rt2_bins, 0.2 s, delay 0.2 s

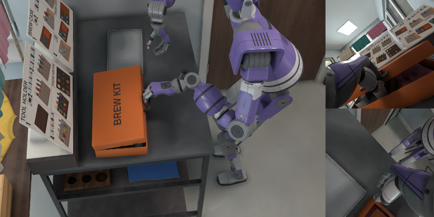R 428 -156 942, 58 19 -79, -80 -1 -60, 21, tips 15 29 124, 21 65 126, 4 64 125, -12 65 122. L 479 96 896, 59 3 -80, -80 -5 -59, 0, tips 15 -43 123, 20 -51 125, 4 -48 124, -12 -52 121. Base. Camera 529 1314 2507, -6 -58 -81, -99 12 -2

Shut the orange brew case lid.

0 128 128 128 128 128 128 199 128 128 128 128 128 128 128 128 128 128 128 128 127 128 121 129 124 126 255 128 128 128 128 128 128 128 128 128 128 128 128 128 128 128
